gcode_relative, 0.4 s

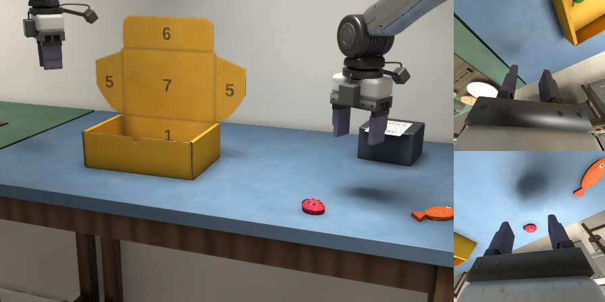R 338 -421 126, 0 0 -100, -43 -90 0, 63. L 377 255 210, 0 0 -100, -69 -72 0, 40. Base. Camera -712 -551 413, 90 33 -30, 34 -94 0

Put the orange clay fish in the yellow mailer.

T1 G91 G1 X-23.2 Y-85.4 Z-11.1 A0.3 B0.1 C-16.1 S62.8
